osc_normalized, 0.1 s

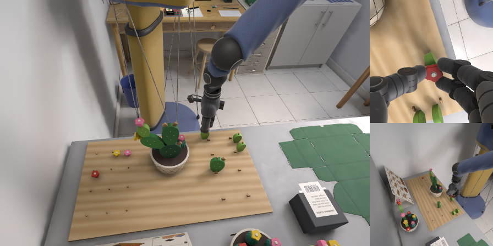R 369 -558 95, 1 4 -100, -2 100 4, 12, tips 0 -18 176, 15 17 177, -15 17 177. Base. Camera 411 -1126 740, -15 65 -75, 96 28 4

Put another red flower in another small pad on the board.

[0.001, 0.000, -0.020, 0.000, 0.000, 0.000, 1.00, 0.000, 0.000, 0.000, 0.000, 0.000, 0.000, 0.000, 0.000, 0.000, 0.000, 0.000, 0.000]
